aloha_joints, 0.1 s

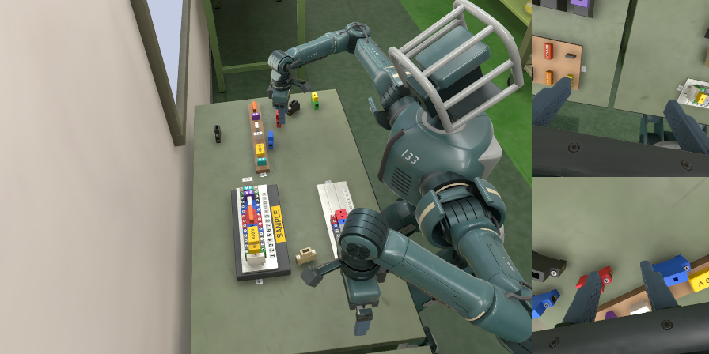R joints 120 81 -113 112 -83 94 -133, 378 -397 78, 0 1 -100, 28 96 0, 47. L joints 165 69 -132 101 -61 115 -152, 337 401 279, 0 -1 -100, -1 -100 1, 110. Torso joints 259. Base. Camera 481 772 1028, -1 -68 -73, -99 9 -7
[2.882, 1.212, -2.304, 1.754, -1.070, 2.013, -2.652, 1.00, 2.099, 1.415, -1.977, 1.958, -1.448, 1.648, -2.323, 0.43, 0.259, 0.000, 0.000, 0.000]

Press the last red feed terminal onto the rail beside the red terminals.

[2.881, 1.211, -2.304, 1.754, -1.070, 2.012, -2.651, 1.00, 2.084, 1.426, -1.969, 1.883, -1.475, 1.655, -2.496, 0.43, 0.259, 0.000, 0.000, 0.000]
